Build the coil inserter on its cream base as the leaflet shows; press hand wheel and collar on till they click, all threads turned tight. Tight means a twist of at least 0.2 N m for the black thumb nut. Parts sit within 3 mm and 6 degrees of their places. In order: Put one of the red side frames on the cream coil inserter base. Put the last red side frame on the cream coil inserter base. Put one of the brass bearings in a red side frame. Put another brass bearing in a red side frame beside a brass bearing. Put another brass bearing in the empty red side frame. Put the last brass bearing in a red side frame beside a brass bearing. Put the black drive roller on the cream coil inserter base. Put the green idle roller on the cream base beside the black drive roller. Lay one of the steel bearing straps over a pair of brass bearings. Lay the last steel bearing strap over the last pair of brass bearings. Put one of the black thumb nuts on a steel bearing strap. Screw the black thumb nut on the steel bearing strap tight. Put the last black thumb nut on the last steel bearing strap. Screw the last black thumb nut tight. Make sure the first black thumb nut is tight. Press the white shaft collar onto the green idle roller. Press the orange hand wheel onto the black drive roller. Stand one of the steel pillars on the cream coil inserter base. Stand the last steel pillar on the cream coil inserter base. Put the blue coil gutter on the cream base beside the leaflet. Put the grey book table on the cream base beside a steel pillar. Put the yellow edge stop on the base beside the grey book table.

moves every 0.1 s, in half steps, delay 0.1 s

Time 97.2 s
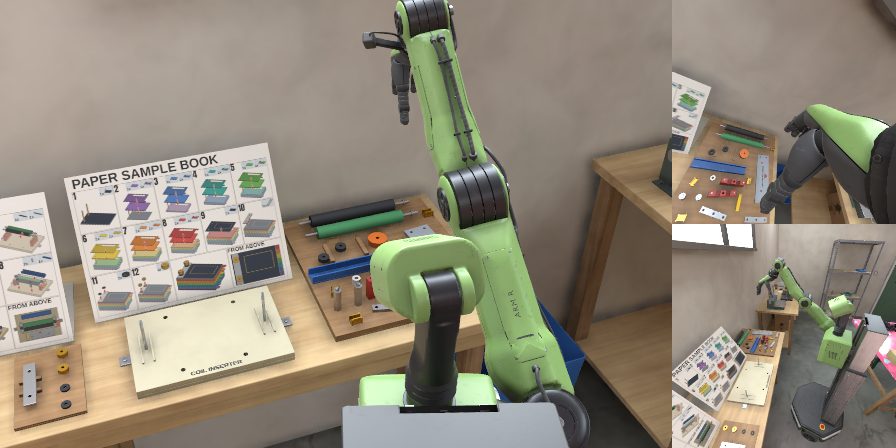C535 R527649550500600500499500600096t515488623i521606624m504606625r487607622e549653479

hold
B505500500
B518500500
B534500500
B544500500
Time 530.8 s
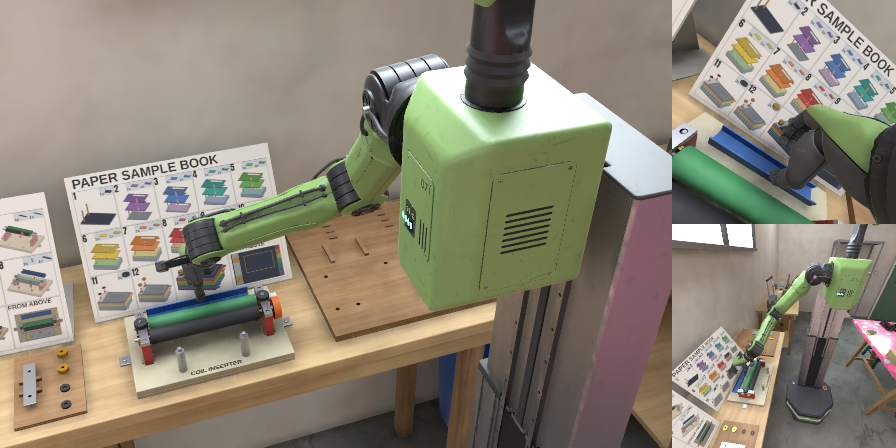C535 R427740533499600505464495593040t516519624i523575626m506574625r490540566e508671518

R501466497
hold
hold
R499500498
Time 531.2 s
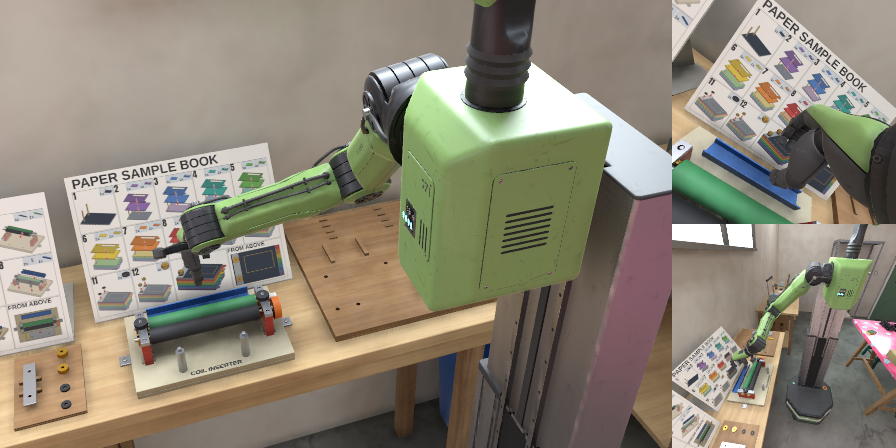C535 R427732533498600510465490593040t516519624i523575626m506574625r490540566e508669522

B499500500
B493500500
B483500500
B470500500
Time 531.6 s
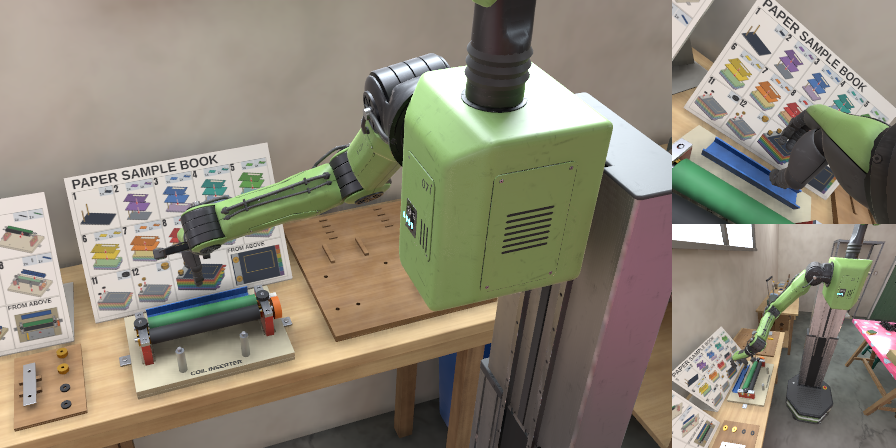C535 R428732533498600510465490593040t516519624i523575626m506574625r490540566e509669522

B458500500
B447500500
B440500500
B435500501
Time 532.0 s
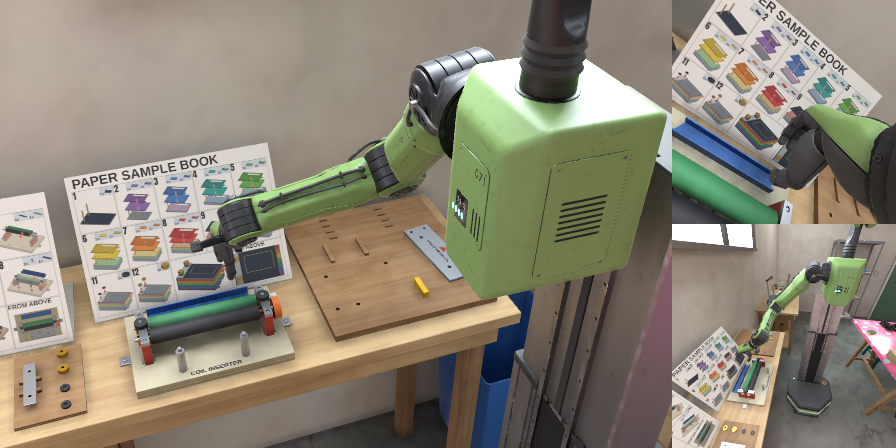C535 R446732539498600509465491593040t516519624i523575626m506574625r490540566e524669527

B433500501
B432500501
B435500500
B441500500
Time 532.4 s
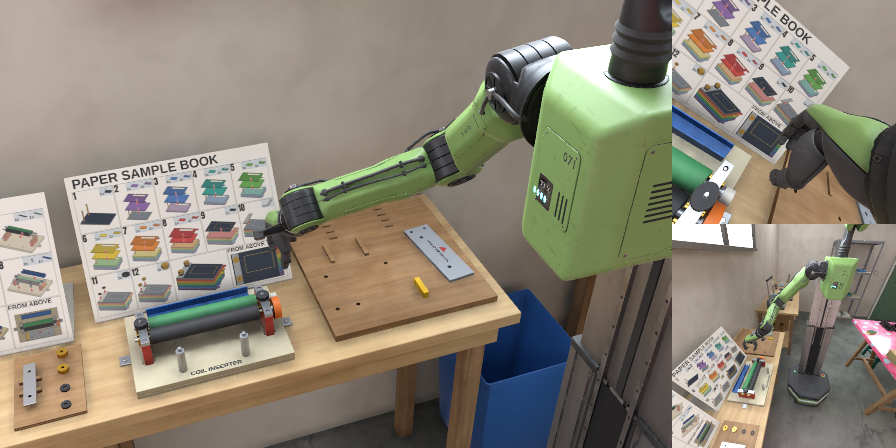C535 R472732547498600509465491593040t516519624i523575626m506574625r490540566e550669535

B449500500
B459500500
B471500500
B483500500
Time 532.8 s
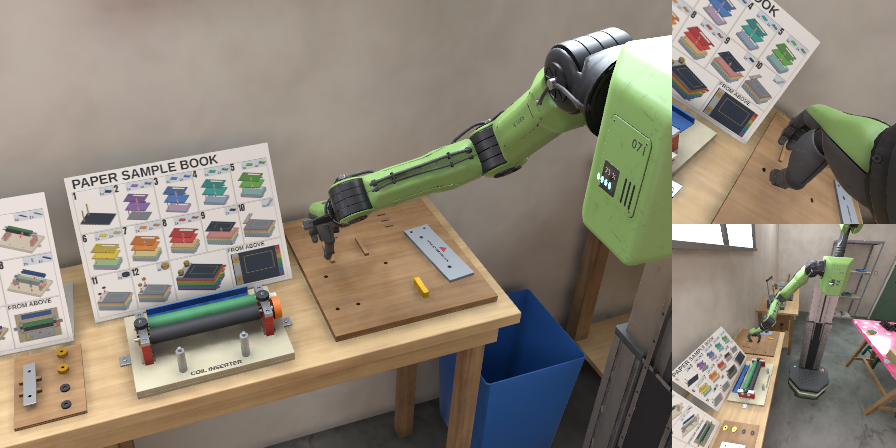C535 R492731553498600509465490593040t516519624i523575626m506574625r490540566e571669542

hold
hold
hold
hold
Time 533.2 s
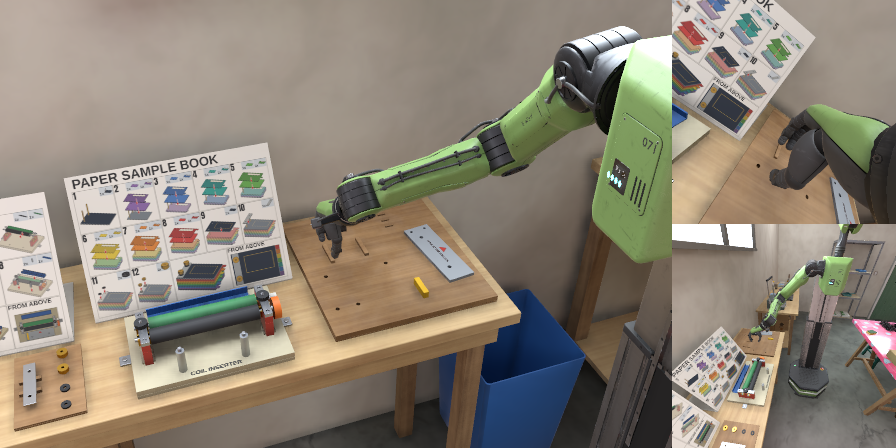C535 R494732554498600509465490593040t516519624i523575626m506574625r490540566e575669543

hold
hold
hold
hold
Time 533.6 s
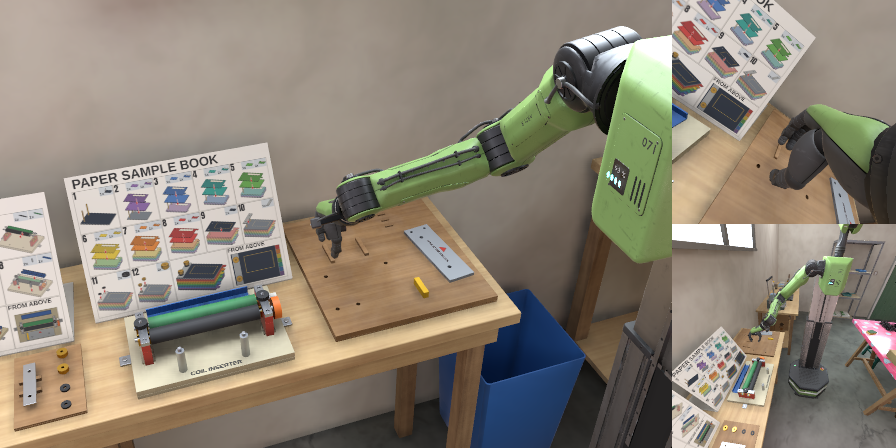C535 R494731554498600509465490593040t516519624i523575626m506574625r490540566e575669543

R501512515503488501500t499496501i500503500m500504500
R504526531504476503500t499488501i500512500m500512500
R512536548504462503500t500486500i500515500m500515500
R515540555504454503500
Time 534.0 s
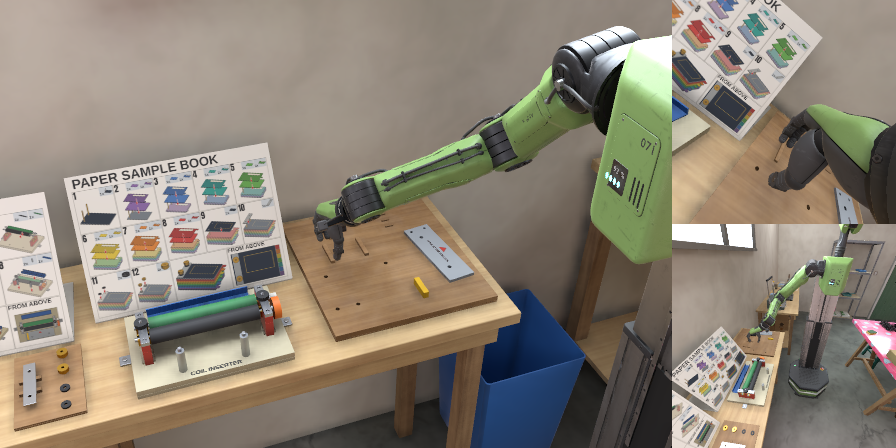C535 R494735558496599510455489589055t515512625i523582626m507582625r490540566e577667545

R521538554503450501500
R525534548503448501500t500498500
R532526543500448500500
R538520537499448498500
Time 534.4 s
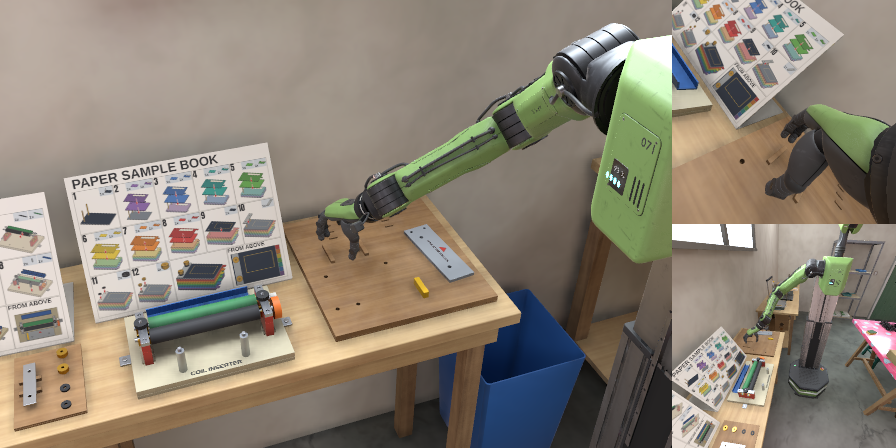C535 R499743569492599510427487567071t515504624i523590626m507590625r490540566e584660553

R544514532496446497500
R549512528496446497500
R556506524494446496500
R560498518493446495500
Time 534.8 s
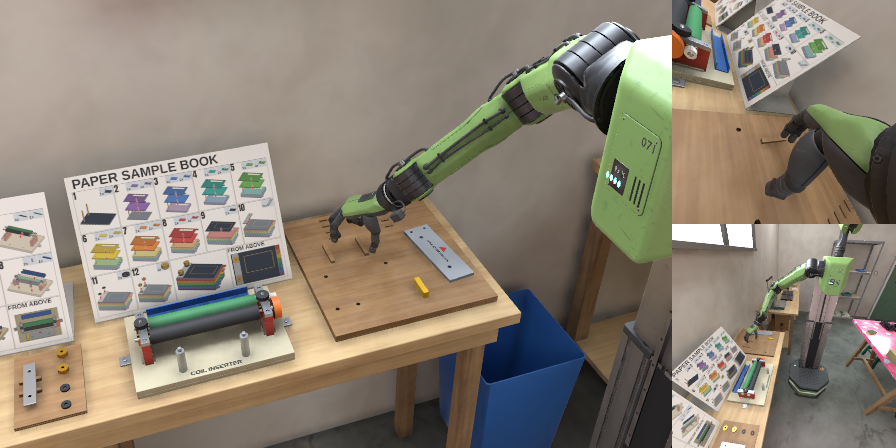C535 R509746575491599505407489535071t515504624i523590626m507590625r490540566e588651560

R567490515490446494500
R571484510488448494500
R577478508486448494500
R582468505483448493500
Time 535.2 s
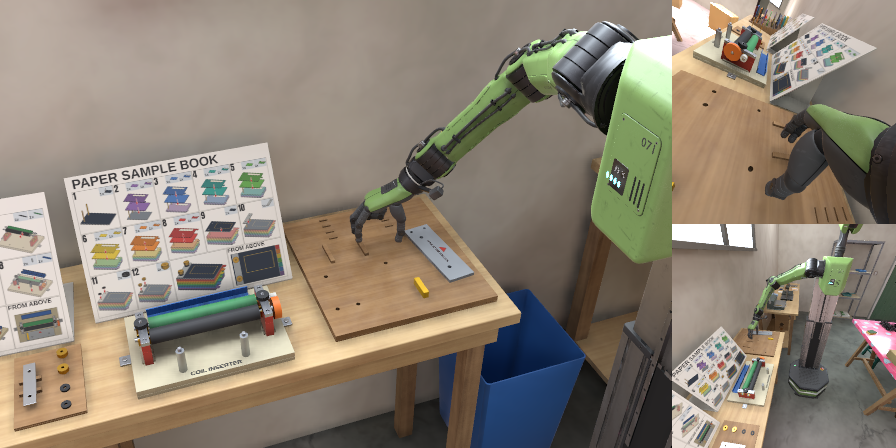C535 R523744578495600496400495498071t515504624i523590626m507590625r490540566e590642564

R586458503480448492500
R585450501480450490500
R582446500478454491500
R575444499478460491500
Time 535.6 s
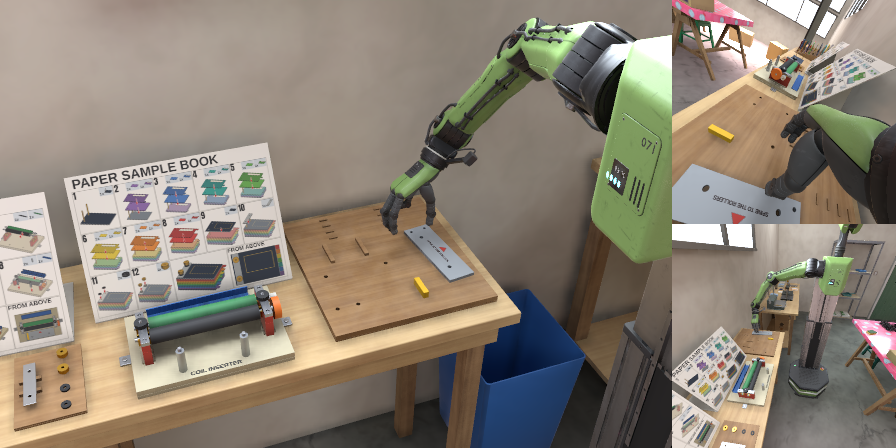C535 R541735579504598483407498463071t515504624i523590626m507590625r490540566e590633568

R561450497480468492500
R546458498486476494500
R527474496491486495500
hold
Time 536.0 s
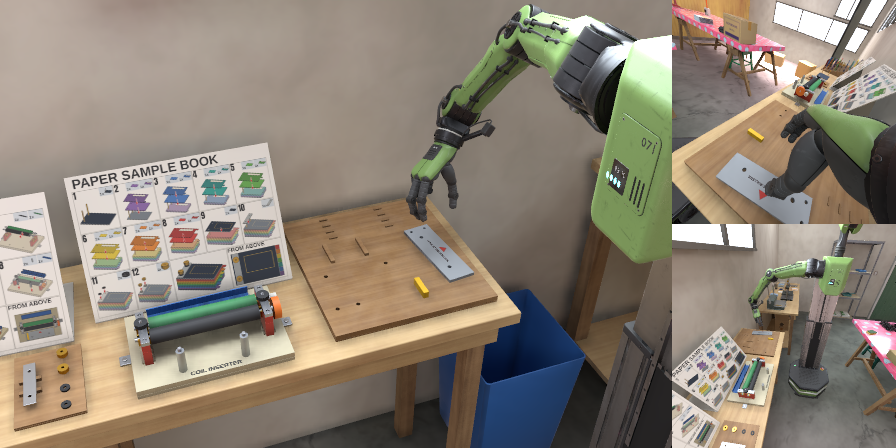C535 R553726578514595473417496445071t515504624i523590626m507590625r490540566e588627570

R501498497
hold
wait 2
R499504498
R499518498e500518500
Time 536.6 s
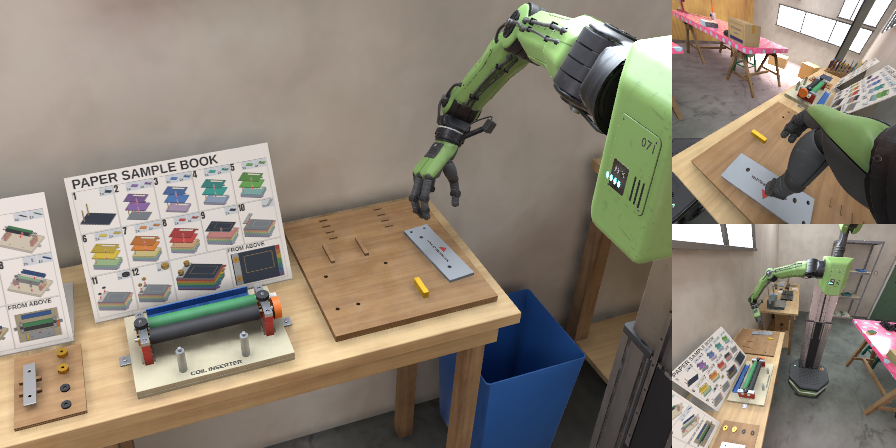C535 R553725578515595472417496444071t515504624i523590626m507590625r490540566e587626570

R500532500e500534500
R501538502e500542500
R499530503e500534500
R500516500e500518500
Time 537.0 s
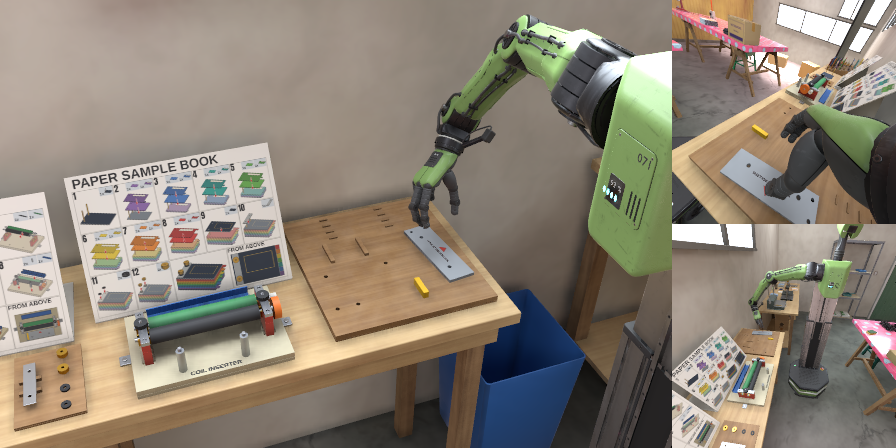C535 R553732578514595472417496444071t515504624i523590626m507590625r490540566e588631570

hold
hold
R502522499508504503500
R504546500519508507500
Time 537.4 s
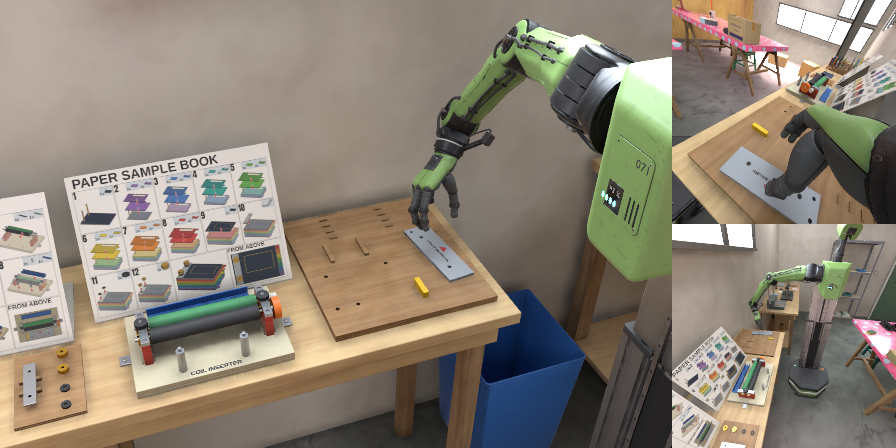C535 R553733578514595473417496444071t515504624i523590626m507590625r490540566e588633570

R507564501526512508500
R507568501528514509500
R505566497525514510500
R503556496521512512500
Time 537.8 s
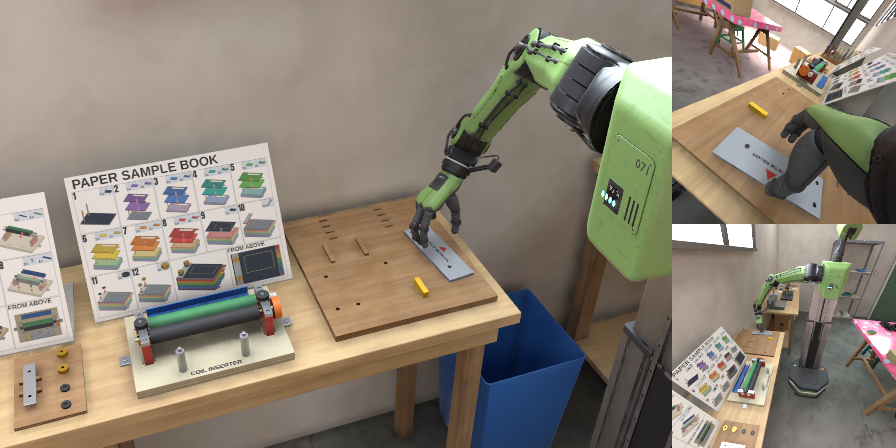C535 R554744579508599487413501450071t515504624i523590626m507590625r490540566e593637569

R502544499516508510500
R502530499510506506500
R500516500506504504500
R500506500
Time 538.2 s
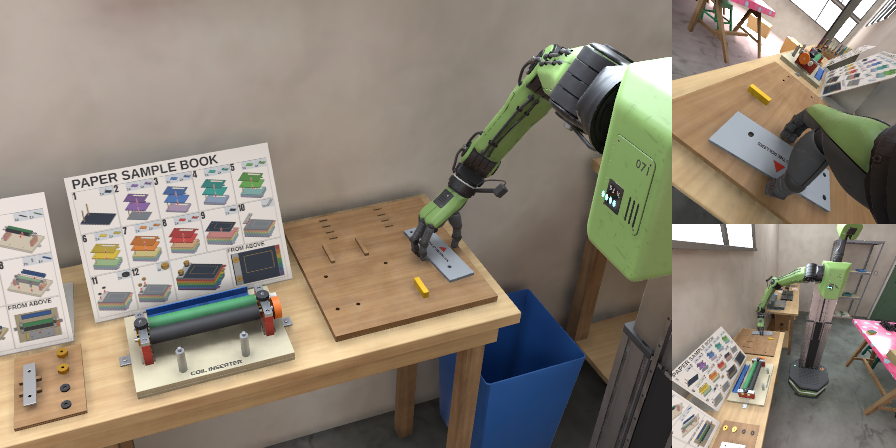C535 R554754579501600499410500457071t515504624i523590626m506590625r490540566e600644566

hold
hold
Rt500505500i500496500m499495501
hold
Ri500496500
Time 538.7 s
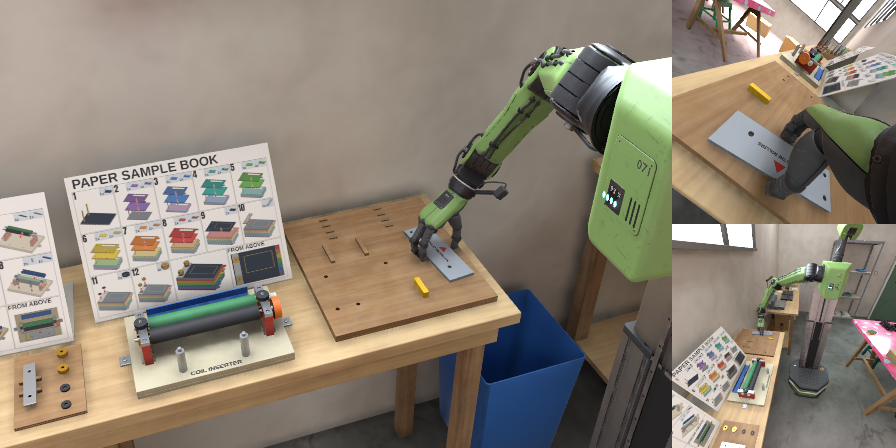C535 R554754579500600499410500457069t515505624i523588626m507589625r490540566e600645565

Rt500505500i500496500m500495500
Rt500505500i500496500m500495500
Rt500506500i500495500m499500500
Rm500501500
Rt500506500
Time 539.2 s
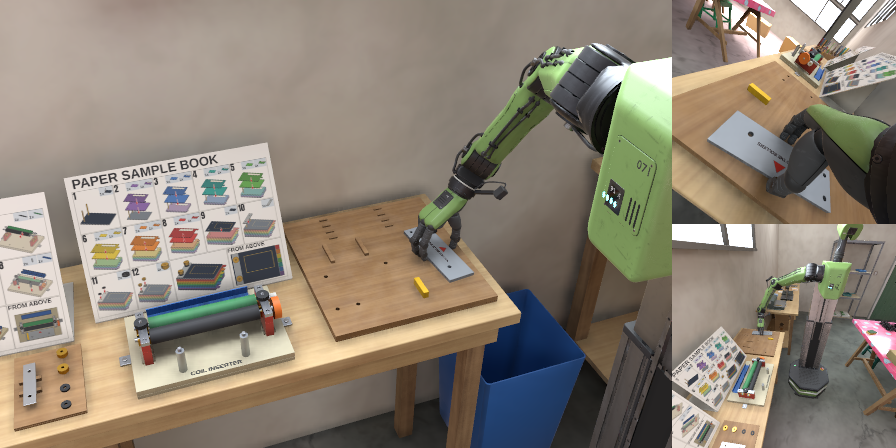C535 R554754579500600499410500457063t515508624i524585625m506587625r490540566e600645565

Ri500495500
Rt500506500
hold
Rt500502500i500499500m500499500
Rt500506500i500497500m500497500r500500499
Rt500510500i500495500m500495500r500500497
Rt500512500i499494500m499495500
Ri499493500r500500497
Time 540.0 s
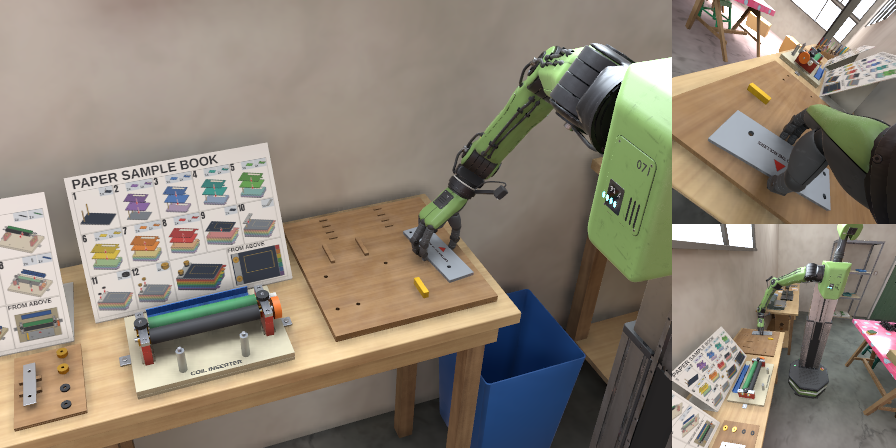C535 R554754579500600500410500457059t515511624i524585625m507585625r490540564e600645566

Rt501511499i499493500m500495500r500500497
hold
Rt501511499r500500497
R502498499
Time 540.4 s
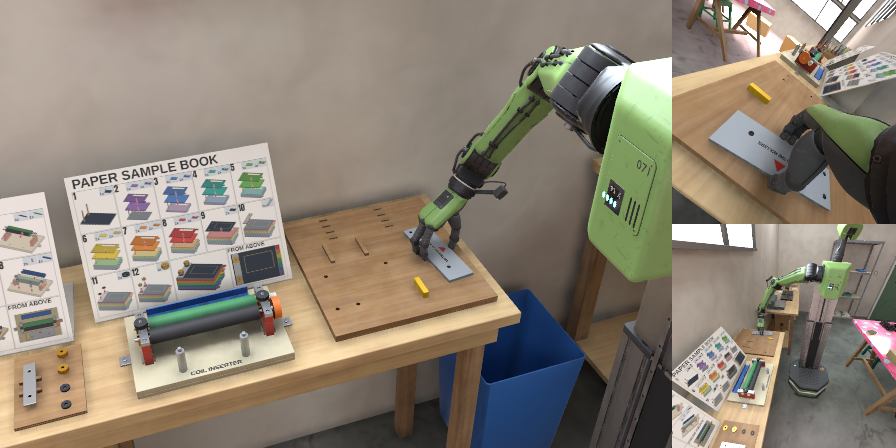C535 R554754579500600500410500457058t515511624i524584625m506584625r490540561e600645566

R502488499t500512499i500492500r500501497e500486500
R500478500e500476500
R499476498e498478501
R501486497i499493499r500501499
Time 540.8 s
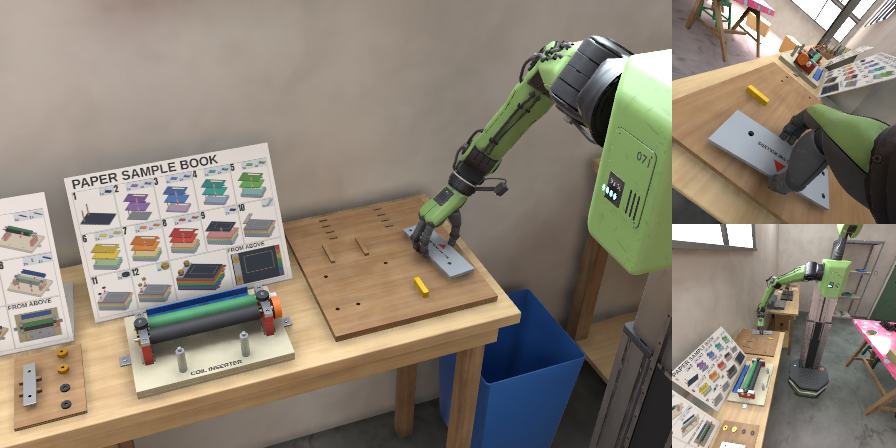C535 R554752579500600500410500457057t515511624i524584626m507584625r490541557e600643565

hold
hold
Rt502512499r499501499
hold
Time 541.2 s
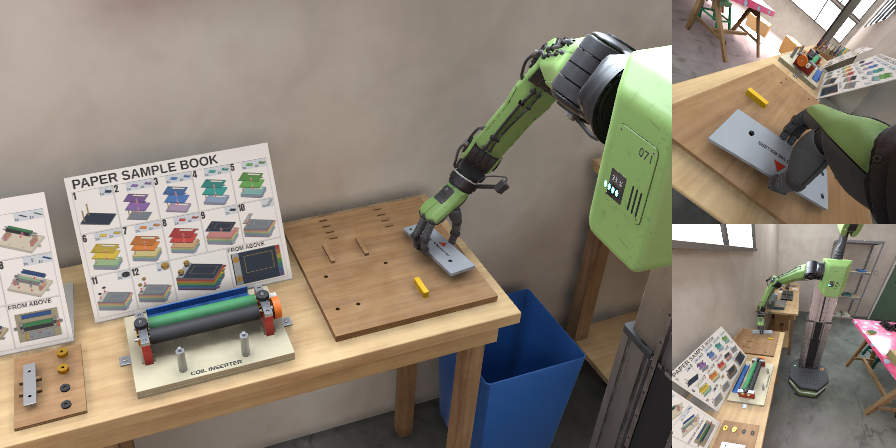C535 R554751579500600500410500457057t514511624i524584625m507584625r490542557e600641565

R498490501497498499500
R494470501490492498500
R481446502481486498500
R457418498474476497500
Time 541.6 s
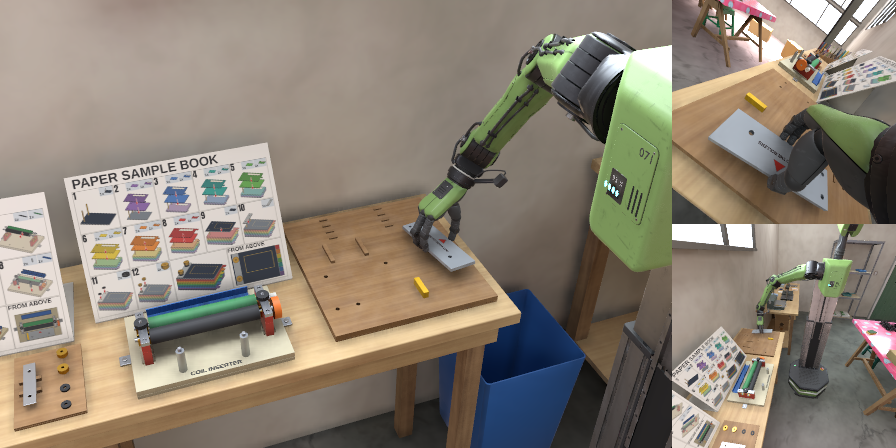C535 R553747579501600495411499454057t515511624i524584625m507584625r489543556e599639566

R435400489473468495500
R415398476477462498500
R408406465482460500500
R402414454488460503500
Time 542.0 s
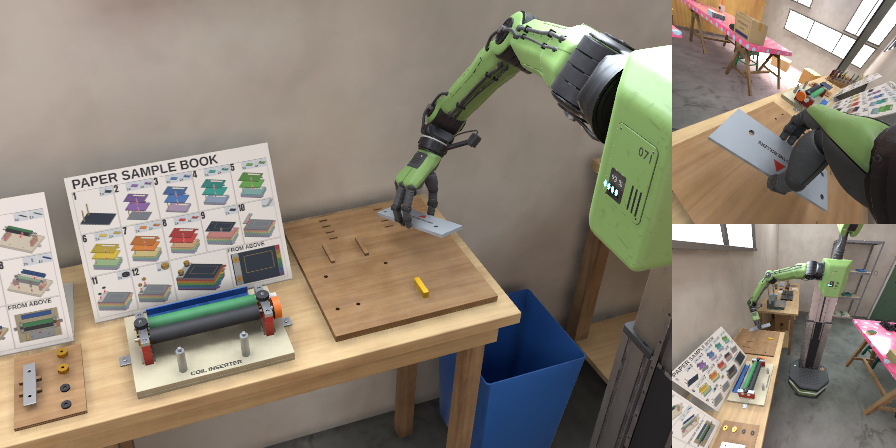C535 R539728576506597479424491435057t515511624i524584625m507584625r489543556e584630570

R400420448493460503500
R399424442496462506500
R400428435498462510500
R404430429501460511500
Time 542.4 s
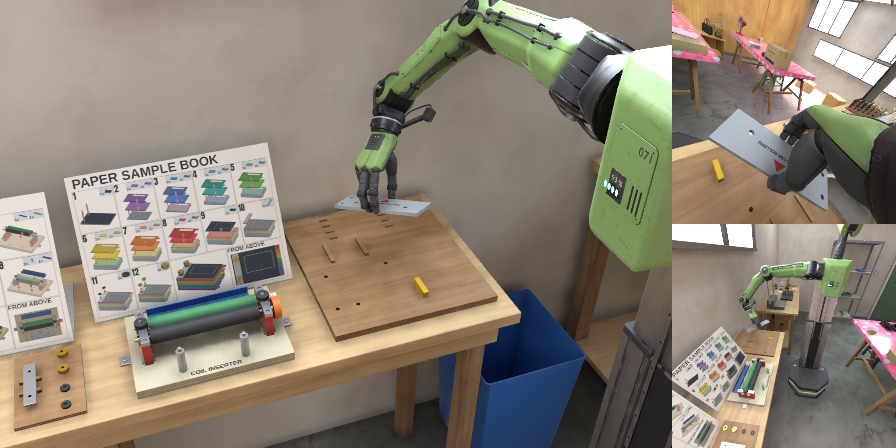C535 R519711565510597477446485417057t515511624i524584625m507584625r489543556e566620568

R408428424503460512500
R415428419503460512500
R421426414503460512500
R428424410503458512500
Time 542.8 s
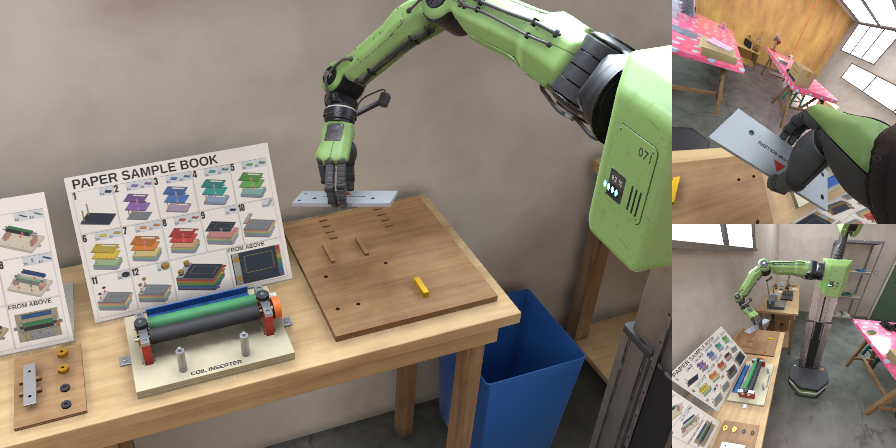C535 R500697549508598481473484405057t515511624i524584625m507584625r489543556e550609562

R435422407505458511500
R443420401507456510500
R453420398509456509500
R465428404508458507500
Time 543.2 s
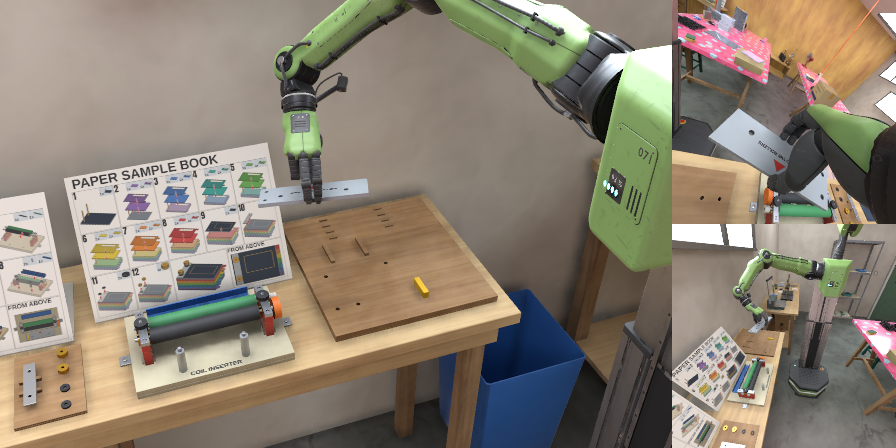C535 R486681530506599488505488401057t515511624i524584625m507584625r489543556e536595551

R476436414508464507500
R486448429507470505500
R492460451506478504500
R499480474503488501500
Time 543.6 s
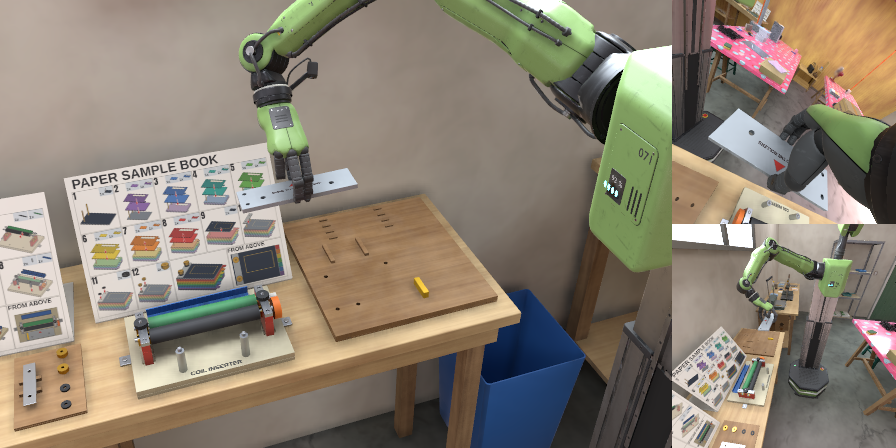C535 R481669514504600496530495405057t515511624i524584625m507584625r489543556e527582538

hold
R501500502t500512499
hold
hold
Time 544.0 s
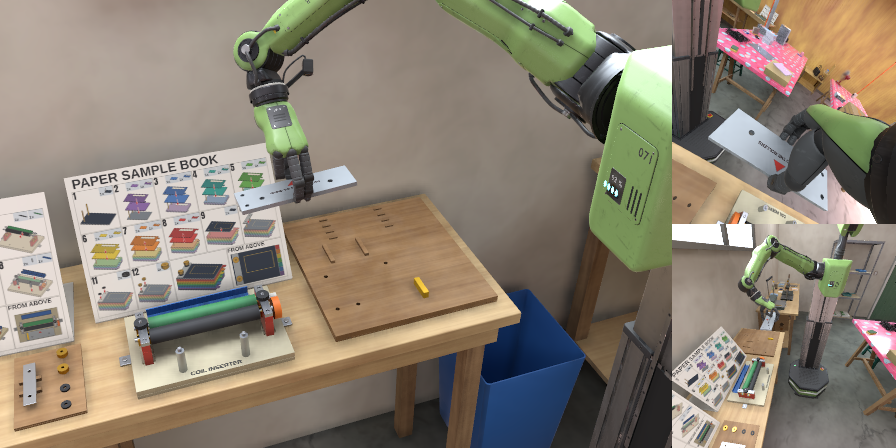C535 R481667512503600497533496406057t515511624i524584625m507584625r489543556e526580535

hold
B505500500
B517500501
B533500501
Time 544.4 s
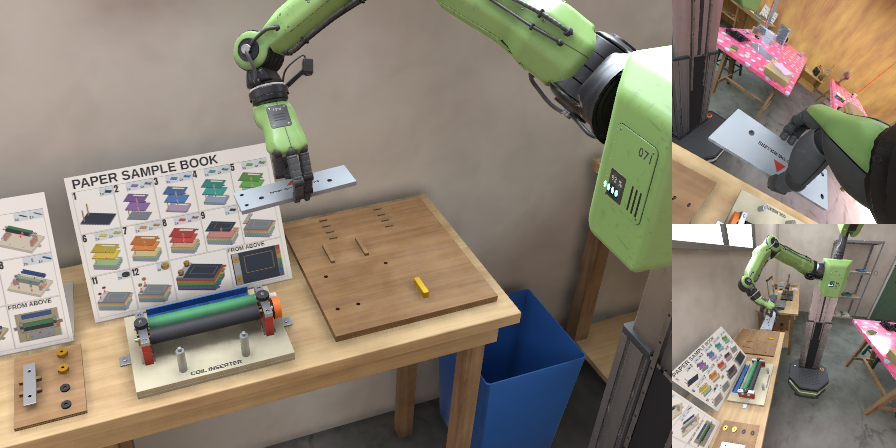C535 R480667512503600497533496406057t515511624i524584625m507584625r489543556e526580535

B547500502
B556500502
B560500502
B560500502
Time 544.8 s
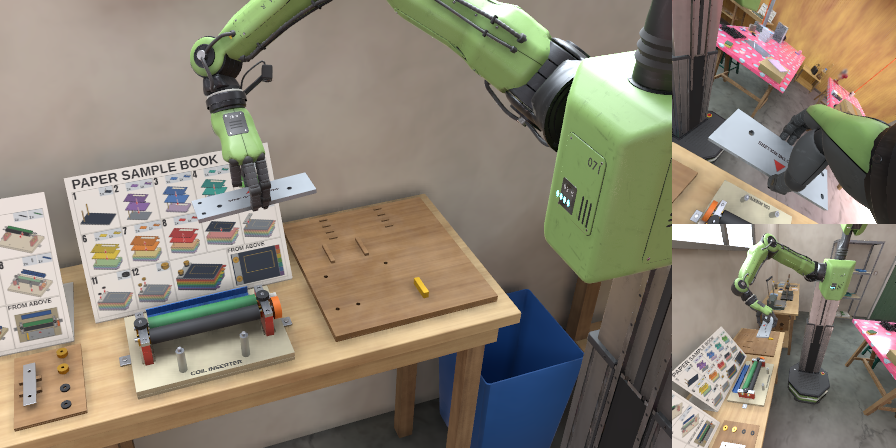C535 R460668505503600497533496406057t515511624i524584625m507584625r489543556e509580529

B555500502
B545500502
B532500501
B517500501
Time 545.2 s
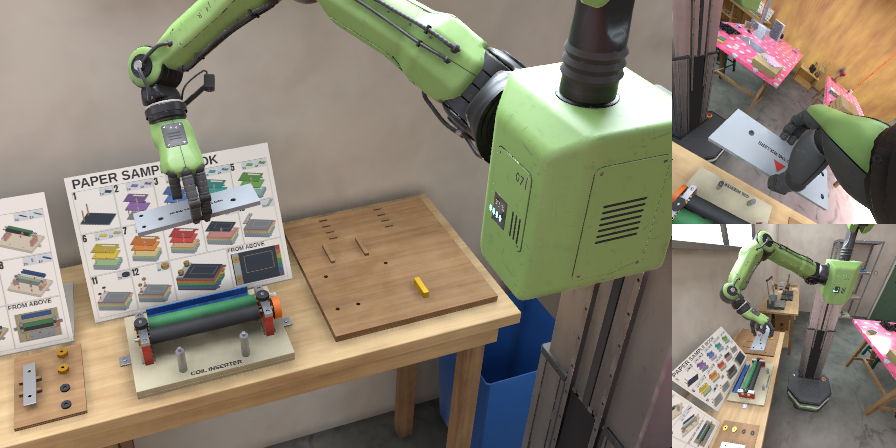C535 R439668497504600497534496406057t515511624i524584625m507584625r489543556e487580522

hold
hold
hold
hold
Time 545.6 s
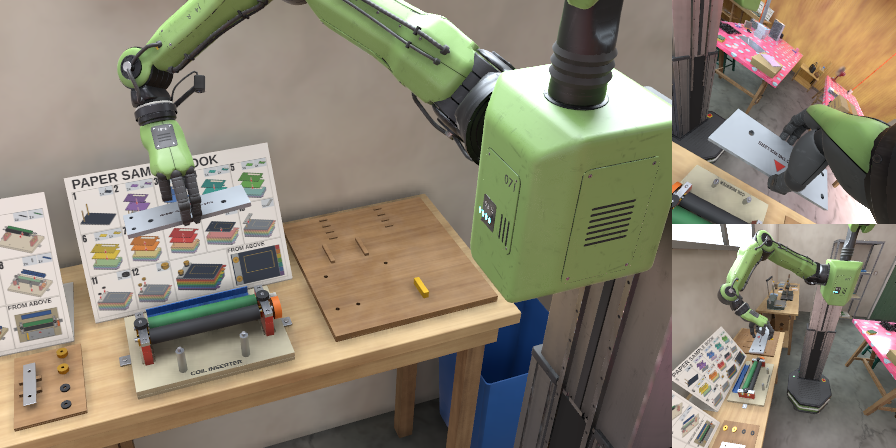C535 R438667497503600497534496406057t515511624i524584625m507584625r489543556e483580520

hold
R495500498500500500500
hold
hold
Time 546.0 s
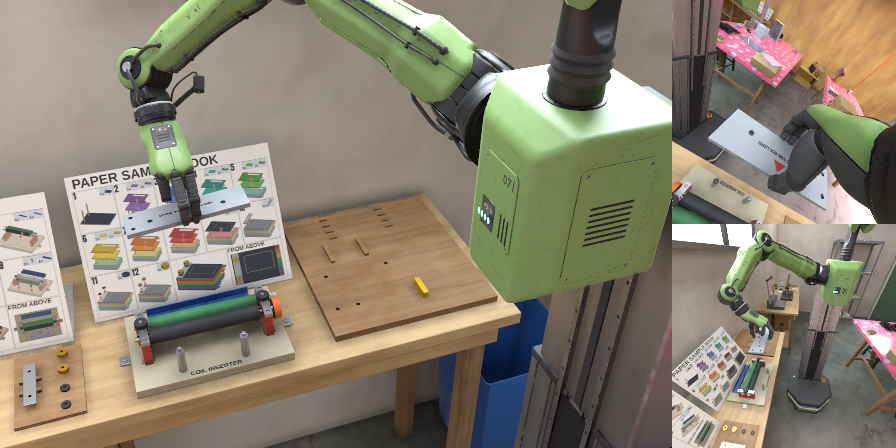C535 R437668496504600497534496406057t515511624i524584625m507584625r489543556e483580520

hold
hold
hold
R499506498e500506500
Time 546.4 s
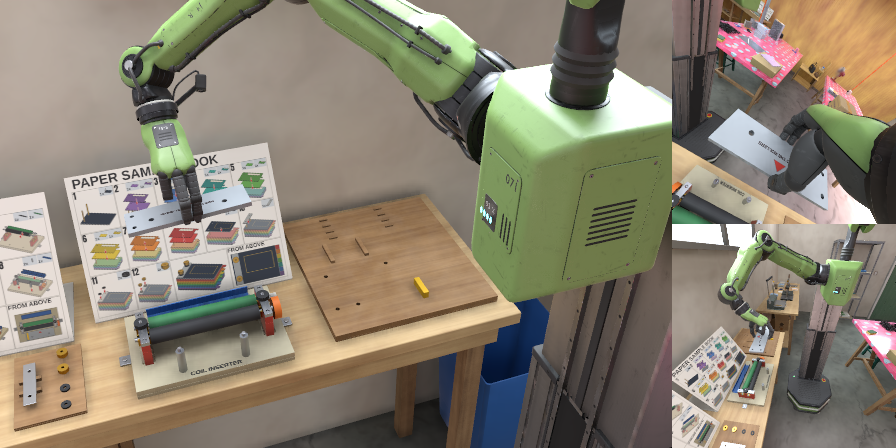C535 R438667497503600497534496406057t515511624i524584625m507584625r489543556e483580520

R502514499e500516500
R502524499e500526500
R500532500e500534500
R500542500e500542500
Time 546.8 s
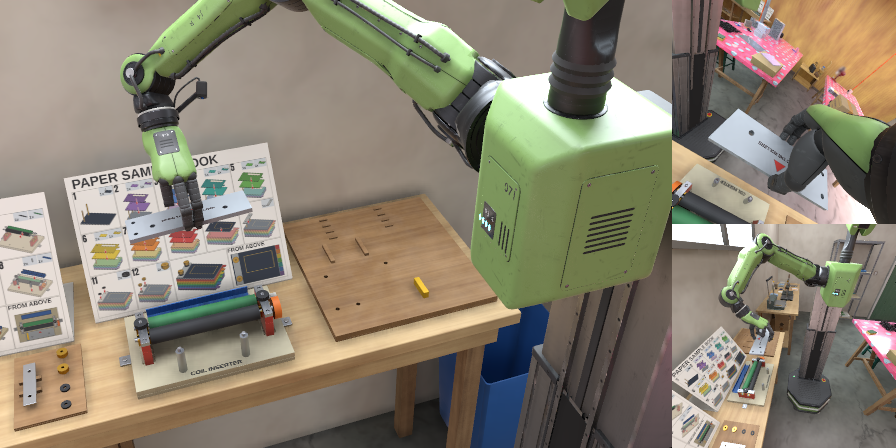C535 R438671497503600497534496406057t515511624i524584625m507584625r489543556e483583520

R500550500e498546501
R500554500e497548499
R499552498e499548498
R499548498t502512499m499495499e500546500
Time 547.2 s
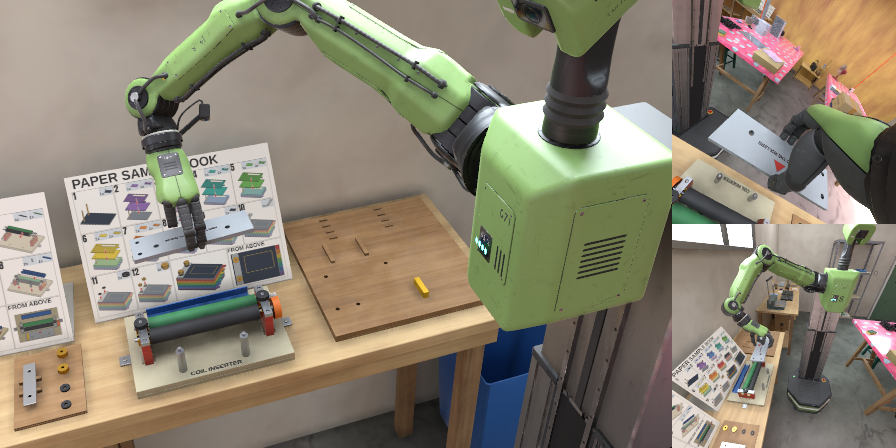C535 R438682497503600497534496406057t515511624i524584625m507584625r489543556e483592520

R499544498e500546500
R499548498e500546500
R499548498e500546500
R500548500e500546500
